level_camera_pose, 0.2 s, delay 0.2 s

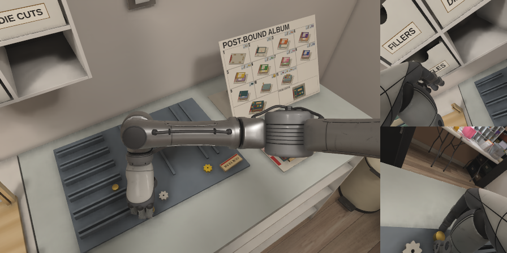R -107 668 311, 0 100 0, -1 0 -100, 7, tips 16 33 134, 17 65 135, 7 47 78, -11 43 69. L -338 307 264, 0 100 0, 65 0 -76, 104, tips 9 10 133, 25 -112 135, 7 -113 135, -11 -113 131. Base. Camera 1473, 0 74 67, 100 0 0
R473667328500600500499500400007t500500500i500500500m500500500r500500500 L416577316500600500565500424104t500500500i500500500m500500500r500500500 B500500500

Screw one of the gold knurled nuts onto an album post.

R473665328500600500499500400000t501506499i500497499m500500496r500501497
